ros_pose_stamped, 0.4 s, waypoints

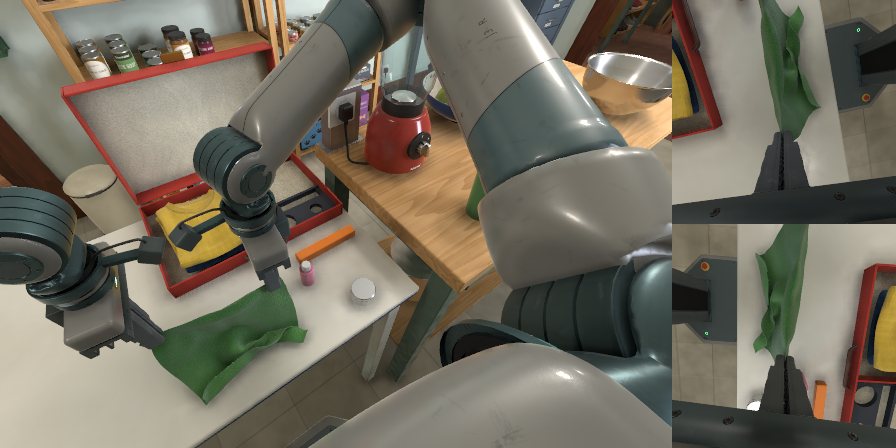R 409 -98 148, 0 0 -100, 100 -7 0, 3. L 423 102 147, 1 0 -100, -100 7 -1, 3. Base. Camera 120 -43 624, 54 -36 -76, -55 -83 0
right_pose: {position: {x: 0.4090, y: -0.0978, z: 0.1476}, orientation: {x: -0.731, y: -0.683, z: -0.001, w: 0.000}}
right_gripper: {position: 0.0026}
left_pose: {position: {x: 0.4226, y: 0.1017, z: 0.1474}, orientation: {x: -0.682, y: 0.731, z: -0.004, w: 0.001}}
left_gripper: {position: 0.0025}
base: {forward: 0.0000, left: 0.0000, turn_left: 0.000}

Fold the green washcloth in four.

right_pose: {position: {x: 0.3992, y: -0.0936, z: 0.2055}, orientation: {x: -0.715, y: -0.699, z: -0.001, w: 0.001}}
right_gripper: {position: 0.0016}
left_pose: {position: {x: 0.4051, y: 0.1067, z: 0.2059}, orientation: {x: -0.697, y: 0.717, z: -0.001, w: 0.000}}
left_gripper: {position: 0.0008}
